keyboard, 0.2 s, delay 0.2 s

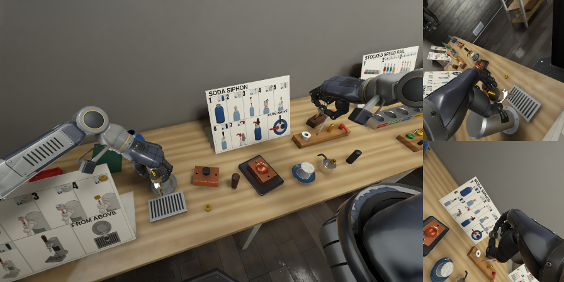R 321 349 428, 12 94 32, -54 -21 82, 9, tips 17 29 106, 18 62 108, 6 45 64, -10 42 58, -22 41 52. L -178 511 303, 0 100 0, -100 0 7, 41, tips 15 -18 124, 24 -75 125, 6 -75 125, -10 -40 66, -22 -39 60. Base. Head -17 49. Camera 726, 0 75 66, 100 0 0

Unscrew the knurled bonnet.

R> x3 L> w1 e10 x16 thumb 0 3 0 index 0 3 0 middle 0 -2 0
